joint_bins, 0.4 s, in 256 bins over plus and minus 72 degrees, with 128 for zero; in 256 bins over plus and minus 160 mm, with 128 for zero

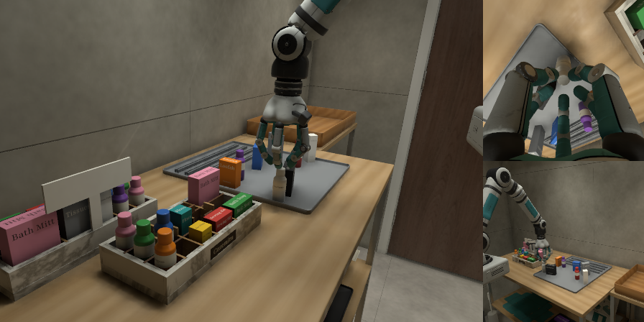R joints 3 28 115 0 37 17, 536 -23 110, 0 0 -100, 94 -33 0, 32, tips 0 -24 146, 23 -7 146, 14 20 146, -14 19 146, -23 -7 146. Torso joints 721. Base. Camera 377 707 354, 32 -89 -32, -94 -35 5

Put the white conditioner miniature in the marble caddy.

128 133 128 128 123 128 53 128 128 128 128 128 128 128 128 128 128 128 128 128 128 128 128 128 128 128
